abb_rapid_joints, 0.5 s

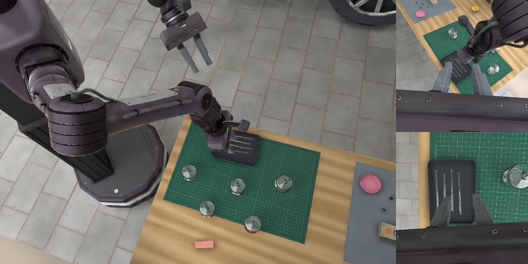R joints -17 125 -11 113 -42 1 -19, 448 -484 85, 28 -19 -94, -61 -79 -2, 35. L joints 85 -12 -59 73 -66 -12 -98, 442 -326 312, 10 -78 -62, -99 -13 0, 32. Torso joints 721. Camera 258 -793 971, 12 41 -91, 89 -45 -9
T_ROB_R: MoveAbsJ [-17.2,124.5,-10.7,113.1,-41.7,0.7,-18.7], vmax, fine, tool0;
T_ROB_R: g_MoveTo 35.0;
T_ROB_L: MoveAbsJ [85.2,-12.2,-59.1,72.8,-66.4,-11.9,-98.1], vmax, fine, tool0;
T_ROB_L: g_MoveTo 31.9;
Set_torso [721.0];

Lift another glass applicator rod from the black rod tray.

T_ROB_R: MoveAbsJ [-27.0,124.9,-3.2,110.3,-43.0,-0.6,-14.0], vmax, fine, tool0;
